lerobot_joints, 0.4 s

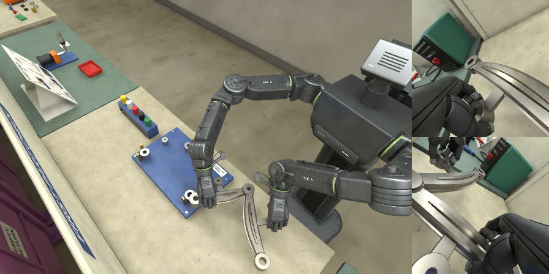R joints 95 34 -104 72 121 -50 -42, 617 -115 113, 0 0 -100, 37 93 0, 33, tips 13 17 104, 18 64 105, 4 62 105, -10 60 102, -23 59 92. L joints 119 9 -128 107 85 -81 142, 491 69 114, 0 1 -100, -64 -77 -1, 26, tips 12 -20 104, 18 -58 105, 3 -59 106, -10 -53 102, -23 -54 92. Torso joints 713. Base. Camera 861 238 991, -34 -54 -77, -84 55 -1
{"right_j1.pos": 94.6, "right_j2.pos": 34.0, "right_j3.pos": -104.1, "right_j4.pos": 71.9, "right_j5.pos": 121.4, "right_j6.pos": -50.0, "right_j7.pos": -41.9, "right_grip.pos": 41, "right_thumb_x.pos": 13.2, "right_thumb_y.pos": 17.3, "right_thumb_z.pos": 104.3, "right_index_x.pos": 18.3, "right_index_y.pos": 64.0, "right_index_z.pos": 105.3, "right_middle_x.pos": 3.5, "right_middle_y.pos": 61.6, "right_middle_z.pos": 105.4, "right_ring_x.pos": -10.2, "right_ring_y.pos": 59.8, "right_ring_z.pos": 102.4, "right_little_x.pos": -23.2, "right_little_y.pos": 58.6, "right_little_z.pos": 92.0, "left_j1.pos": 119.1, "left_j2.pos": 8.8, "left_j3.pos": -127.8, "left_j4.pos": 107.1, "left_j5.pos": 85.3, "left_j6.pos": -80.9, "left_j7.pos": 142.0, "left_grip.pos": 32, "left_thumb_x.pos": 12.5, "left_thumb_y.pos": -20.0, "left_thumb_z.pos": 104.3, "left_index_x.pos": 17.7, "left_index_y.pos": -57.7, "left_index_z.pos": 105.4, "left_middle_x.pos": 2.9, "left_middle_y.pos": -59.5, "left_middle_z.pos": 105.5, "left_ring_x.pos": -10.3, "left_ring_y.pos": -52.5, "left_ring_z.pos": 102.2, "left_little_x.pos": -23.2, "left_little_y.pos": -53.9, "left_little_z.pos": 92.0, "t1.pos": 713.3, "forward.pos": 0.0, "left.pos": 0.0, "turn_left.pos": 0.0}

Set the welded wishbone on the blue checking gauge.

{"right_j1.pos": 94.8, "right_j2.pos": 34.4, "right_j3.pos": -104.0, "right_j4.pos": 72.1, "right_j5.pos": 121.3, "right_j6.pos": -50.1, "right_j7.pos": -41.9, "right_grip.pos": 23, "right_thumb_x.pos": 12.9, "right_thumb_y.pos": 39.1, "right_thumb_z.pos": 98.3, "right_index_x.pos": 17.6, "right_index_y.pos": 49.9, "right_index_z.pos": 102.3, "right_middle_x.pos": 3.7, "right_middle_y.pos": 54.9, "right_middle_z.pos": 103.4, "right_ring_x.pos": -10.5, "right_ring_y.pos": 56.1, "right_ring_z.pos": 101.6, "right_little_x.pos": -23.1, "right_little_y.pos": 58.4, "right_little_z.pos": 92.0, "left_j1.pos": 119.2, "left_j2.pos": 8.7, "left_j3.pos": -127.6, "left_j4.pos": 107.1, "left_j5.pos": 85.4, "left_j6.pos": -81.2, "left_j7.pos": 141.9, "left_grip.pos": 14, "left_thumb_x.pos": 14.9, "left_thumb_y.pos": -46.3, "left_thumb_z.pos": 94.3, "left_index_x.pos": 16.8, "left_index_y.pos": -41.6, "left_index_z.pos": 100.3, "left_middle_x.pos": 3.5, "left_middle_y.pos": -49.9, "left_middle_z.pos": 102.1, "left_ring_x.pos": -10.4, "left_ring_y.pos": -52.0, "left_ring_z.pos": 102.2, "left_little_x.pos": -23.2, "left_little_y.pos": -53.8, "left_little_z.pos": 92.0, "t1.pos": 713.7, "forward.pos": 7.1, "left.pos": -45.0, "turn_left.pos": 0.0}
